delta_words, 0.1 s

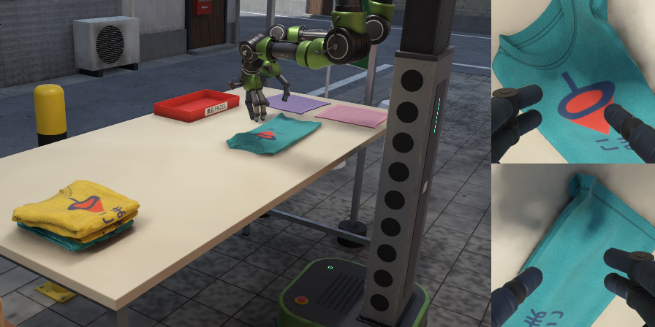R 134 508 2050, 29 95 -12, 94 -26 21, 51, tips 0 -34 146, 12 33 147, -12 33 147. L 55 508 1818, 17 97 -17, -31 22 92, 51, tips 0 35 145, 12 -33 147, -12 -33 146. Base. Camera 603, 1 35 94, 100 -4 0

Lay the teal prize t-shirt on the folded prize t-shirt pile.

R left 10 up 6 near 24 tipnear 1 ccw 11 tipleft 3 open 2t500499500i500501500m500501500 L right 30 up 6 away 12 tipaway 2 cw 11 tipleft 2 open 2t500500500i500499500m500499500 B500500500
